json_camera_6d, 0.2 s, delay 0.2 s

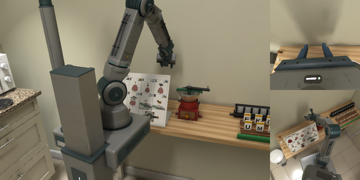R 200 -154 1459, 15 34 93, 97 14 -20, 50. Base. Camera 727, -6 -92 -39
{"arm": {"position": [0.200, -0.154, 1.459], "rotation": [0.197, -0.929, 0.314, 0.969, 0.136, -0.204], "gripper": 0.050}, "base": [0.000, 0.000, 0.000]}

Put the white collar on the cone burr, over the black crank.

{"arm": {"position": [0.114, -0.163, 1.513], "rotation": [0.274, -0.896, 0.350, 0.941, 0.174, -0.291], "gripper": 0.050}, "base": [0.000, 0.000, 0.000]}
